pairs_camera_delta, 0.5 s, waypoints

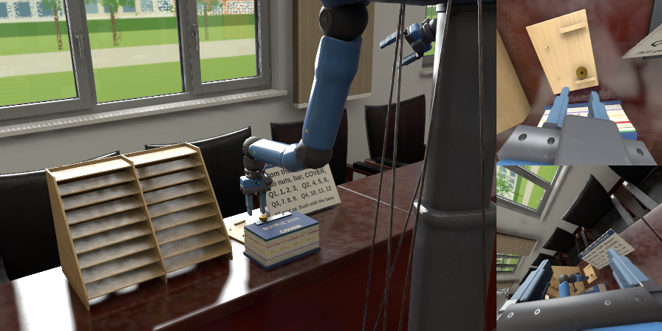R 498 -385 1695, -72 38 58, 68 55 48, 94. L 27 155 1684, 3 96 29, 96 -12 27, 35. Base. Camera 1509, -3 -95 -30

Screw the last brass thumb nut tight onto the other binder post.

R: position x=+0 y=+0 z=+0 | L: position x=-4 y=+12 z=+25 rotation rx=-0.6 ry=-21.4 rz=-6.6 | base forward=+0 left=+0 turn_left=+0.0
